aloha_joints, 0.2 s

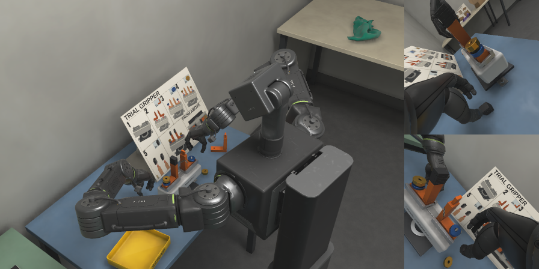R joints 107 43 -118 133 48 -60 84, 436 -84 921, 0 0 -100, 93 36 0, 33, tips 12 16 104, 19 62 106, 5 62 106, -8 34 55, -18 33 50. L joints 83 51 -106 101 108 -39 -45, 480 138 826, 0 0 -100, -17 99 0, 28, tips 12 -19 104, 20 -60 105, 6 -59 105, -8 -34 55, -18 -33 49. Torso joints 684. Base. Camera -456 753 2035, 55 -53 -65, -70 -71 -1
[1.443, 0.890, -1.851, 1.755, 1.882, -0.678, -0.782, 0.35, 0.012, -0.019, 0.104, 0.020, -0.060, 0.105, 0.006, -0.059, 0.105, -0.008, -0.034, 0.055, -0.018, -0.033, 0.049, 1.863, 0.755, -2.062, 2.321, 0.841, -1.042, 1.458, 0.41, 0.012, 0.016, 0.104, 0.019, 0.062, 0.106, 0.005, 0.062, 0.106, -0.008, 0.034, 0.055, -0.018, 0.033, 0.050, 0.684, 0.000, 0.000, 0.000]

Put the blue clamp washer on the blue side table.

[1.444, 0.891, -1.851, 1.757, 1.881, -0.677, -0.780, 0.35, 0.013, -0.019, 0.104, 0.020, -0.060, 0.105, 0.006, -0.060, 0.105, -0.008, -0.034, 0.056, -0.018, -0.033, 0.049, 1.862, 0.685, -2.021, 2.299, 0.871, -1.079, 1.498, 0.41, 0.013, 0.016, 0.104, 0.019, 0.062, 0.106, 0.005, 0.063, 0.106, -0.009, 0.034, 0.056, -0.018, 0.033, 0.050, 0.684, 0.000, 0.000, 0.000]
